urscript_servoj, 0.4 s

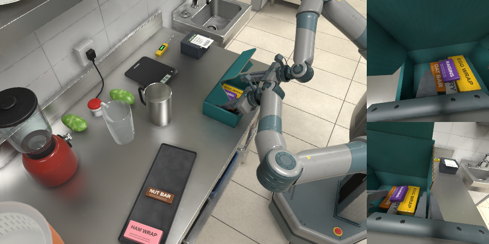R joints 121 6 -112 122 -123 90 127, 619 14 72, 84 -10 -53, -12 -99 0, 9. L joints 106 45 -102 127 -126 74 83, 660 179 26, 70 -8 -71, -11 -99 0, 0. Torso joints 546. Base. Camera 460 981 968, 27 -55 -79, -91 -42 -1
servoj([2.1149, 0.1037, -1.9602, 2.1363, -2.1400, 1.5750, 2.2116]) # right
rq_move(237) # right
servoj([1.8567, 0.7896, -1.7779, 2.2131, -2.2023, 1.2833, 1.4491]) # left
rq_move(255) # left
set_torso([0.546])
set_base([0.000, 0.000, 0.0000])

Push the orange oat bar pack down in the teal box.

servoj([2.1141, 0.1050, -1.9609, 2.1366, -2.1393, 1.5738, 2.2102]) # right
rq_move(243) # right
servoj([1.9197, 0.8391, -1.7360, 2.2858, -2.1230, 1.3208, 1.4340]) # left
rq_move(246) # left
set_base([0.000, 0.000, -0.0001])
